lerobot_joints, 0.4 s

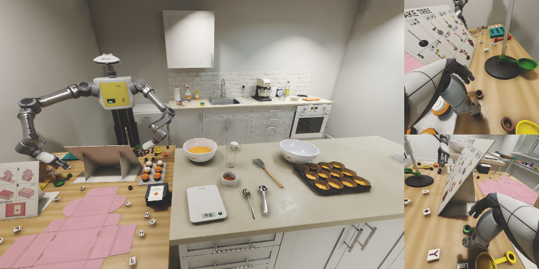R joints 51 68 -76 79 137 -47 -50, 579 -376 95, -30 27 -92, 66 75 0, 61, tips 12 12 134, 26 90 135, 7 90 135, -11 44 71. L joints 35 38 -35 83 92 -81 -42, 566 201 75, -38 -8 -92, -20 98 0, 61, tips 12 -12 134, 26 -89 135, 7 -89 135, -11 -44 71. Torso joints 851. Base. Camera 1845 252 779, -86 29 -41, 32 95 -1
{"right_j1.pos": 51.3, "right_j2.pos": 68.2, "right_j3.pos": -75.5, "right_j4.pos": 78.7, "right_j5.pos": 136.6, "right_j6.pos": -46.6, "right_j7.pos": -50.0, "right_grip.pos": 59, "right_thumb_x.pos": 12.3, "right_thumb_y.pos": 12.1, "right_thumb_z.pos": 134.1, "right_index_x.pos": 25.8, "right_index_y.pos": 89.8, "right_index_z.pos": 135.5, "right_middle_x.pos": 7.1, "right_middle_y.pos": 89.8, "right_middle_z.pos": 135.3, "right_ring_x.pos": -10.7, "right_ring_y.pos": 43.5, "right_ring_z.pos": 71.3, "left_j1.pos": 34.9, "left_j2.pos": 38.5, "left_j3.pos": -35.4, "left_j4.pos": 82.6, "left_j5.pos": 92.0, "left_j6.pos": -81.1, "left_j7.pos": -41.9, "left_grip.pos": 59, "left_thumb_x.pos": 12.3, "left_thumb_y.pos": -12.0, "left_thumb_z.pos": 133.6, "left_index_x.pos": 25.8, "left_index_y.pos": -89.1, "left_index_z.pos": 135.0, "left_middle_x.pos": 7.4, "left_middle_y.pos": -89.0, "left_middle_z.pos": 135.1, "left_ring_x.pos": -11.0, "left_ring_y.pos": -43.7, "left_ring_z.pos": 71.5, "t1.pos": 851.4, "forward.pos": 0.0, "left.pos": 0.0, "turn_left.pos": 0.0}

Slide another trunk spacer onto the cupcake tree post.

{"right_j1.pos": 50.4, "right_j2.pos": 66.0, "right_j3.pos": -75.7, "right_j4.pos": 76.6, "right_j5.pos": 135.4, "right_j6.pos": -42.9, "right_j7.pos": -48.1, "right_grip.pos": 59, "right_thumb_x.pos": 11.8, "right_thumb_y.pos": 11.6, "right_thumb_z.pos": 134.0, "right_index_x.pos": 25.8, "right_index_y.pos": 89.9, "right_index_z.pos": 135.5, "right_middle_x.pos": 7.1, "right_middle_y.pos": 89.3, "right_middle_z.pos": 135.4, "right_ring_x.pos": -10.7, "right_ring_y.pos": 43.5, "right_ring_z.pos": 71.4, "left_j1.pos": 34.9, "left_j2.pos": 38.5, "left_j3.pos": -35.4, "left_j4.pos": 82.7, "left_j5.pos": 92.0, "left_j6.pos": -81.1, "left_j7.pos": -41.8, "left_grip.pos": 59, "left_thumb_x.pos": 12.4, "left_thumb_y.pos": -12.1, "left_thumb_z.pos": 133.7, "left_index_x.pos": 25.8, "left_index_y.pos": -89.3, "left_index_z.pos": 135.0, "left_middle_x.pos": 7.4, "left_middle_y.pos": -89.2, "left_middle_z.pos": 135.1, "left_ring_x.pos": -11.0, "left_ring_y.pos": -43.7, "left_ring_z.pos": 71.5, "t1.pos": 851.4, "forward.pos": 0.0, "left.pos": 0.1, "turn_left.pos": 0.0}
